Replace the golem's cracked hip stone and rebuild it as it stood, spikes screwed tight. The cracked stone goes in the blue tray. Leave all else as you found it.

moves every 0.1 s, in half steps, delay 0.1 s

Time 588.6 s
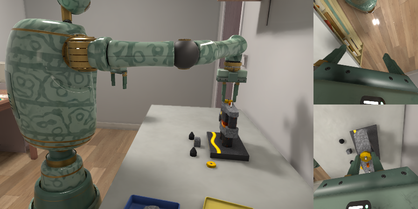C516 R575563471500600501599500487033e520513424 L443568569501600501432500573110e381510606

hold
hold
hold
R500504500500500500514
hold
R500504500
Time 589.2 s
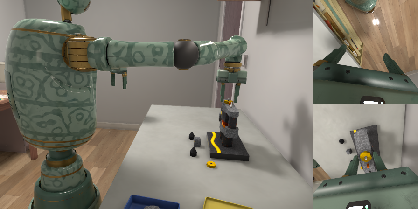C516 R575564471499600501599501487047e520513424 L443568569501600501432500573110e381510606

hold
R499492498
R499482498
R492466486
R478448464
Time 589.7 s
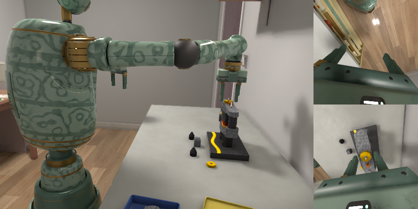C516 R575560471500600501599500487047e520512423 L443568569501600500432500573110e381510606

R464442437
R453454416
R444474404498500501500
R442496401
R444520404
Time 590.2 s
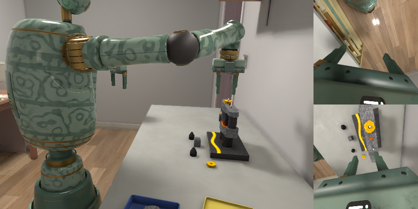C516 R563551450501600500599499487047e514509398 L443568569501600500432500573110e381510606

R448544409
R453568420
R461586434
R471598451
R478604464
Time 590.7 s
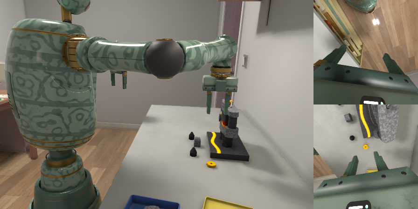C516 R552570431500600500599500487047e502515378 L443568569501600500432500573110e381510606

R485608474
R490610483
R494598492
R498572497
R499542498
